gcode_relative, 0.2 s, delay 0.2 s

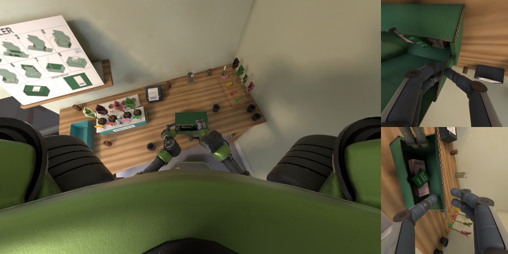R 371 -51 207, 83 20 -53, 54 2 84, 25, tips 0 -22 145, 12 20 147, -12 20 146. L 416 98 113, 79 -28 -54, 20 96 -21, 0, tips 0 8 144, 12 -6 146, -12 -7 146. Base. Head 0 69. Camera 86 0 910, 36 0 -93, 0 -100 0

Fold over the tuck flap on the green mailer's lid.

T1 G91 G1 X0.0 Y0.0 Z0.0 A0.0 B0.0 C0.0 S12.2
T1 M100 (thumb) 0.0 3.4 0.0
T1 M100 (index) 0.0 -3.0 0.0
T1 M100 (middle) 0.0 -3.9 0.0
